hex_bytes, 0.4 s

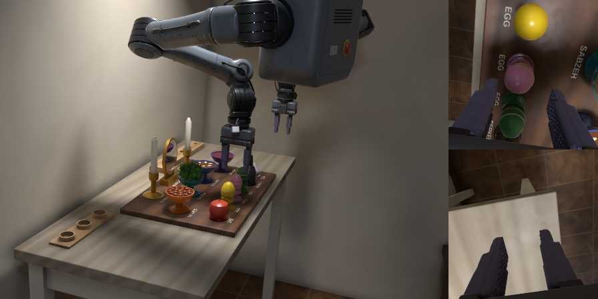R 272 519 1990, 0 100 0, 95 0 -31, 38. L 68 506 1470, 0 100 0, -95 0 31, 57. Base. Camera 634, 2 30 95, 100 -7 0

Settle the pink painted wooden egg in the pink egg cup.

8008008008008008009807EA7F97FD800800800638800800800
